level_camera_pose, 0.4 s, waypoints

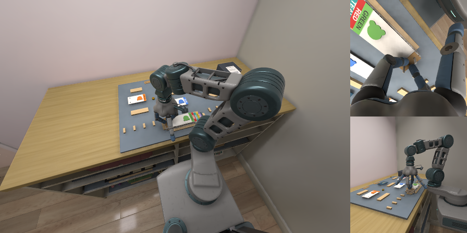R -42 526 369, 0 100 0, -96 0 -29, 7, tips 0 -12 157, 116 0 145, 0 14 158, -117 0 144. Base. Head -17 53. Camera 1545, 0 80 60, 100 0 0
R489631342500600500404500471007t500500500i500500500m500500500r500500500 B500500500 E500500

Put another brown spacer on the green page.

R489632342500600500404500471013t500496501i506500495m500503500r495500495
